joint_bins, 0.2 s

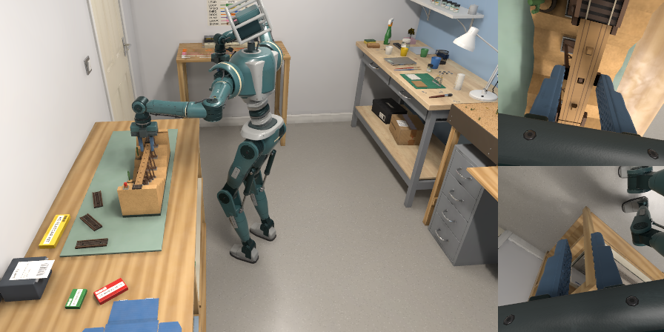R joints 123 53 -115 124 -72 81 157, 361 -200 203, -1 0 -100, -100 1 1, 22. L joints 92 119 -89 95 -91 92 -79, 182 652 152, 1 0 -100, -81 -59 -1, 34. Torso joints 454. Base. Camera -1003 1743 1047, 43 -72 -54, -86 -51 0

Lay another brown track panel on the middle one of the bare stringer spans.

128 128 128 128 128 128 128 51 127 128 134 128 129 133 128 79 128 128 128 128
